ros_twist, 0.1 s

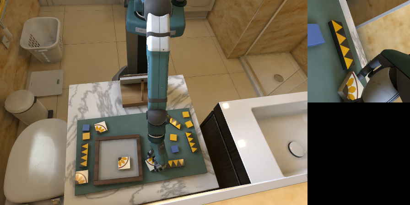R 778 56 27, 19 -30 -93, 87 50 2, 28, tips 15 16 124, 15 75 126, 6 44 64. Base. Camera 936 -12 822, -49 7 -87, -1 100 9

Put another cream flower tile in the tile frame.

twist: {linear: {x: 0.006, y: 0.001, z: 0.009}, angular: {x: 0.44, y: 0.22, z: -0.58}}
gripper: {position: 0.013}
thumb: {thumb_x: 0.000, thumb_y: 0.000, thumb_z: 0.000}
index: {index_x: 0.000, index_y: 0.000, index_z: 0.000}
middle: {middle_x: 0.000, middle_y: 0.008, middle_z: -0.016}
cmd_vel: {linear: {x: 0.000, y: 0.000}, angular: {z: 0.00}}
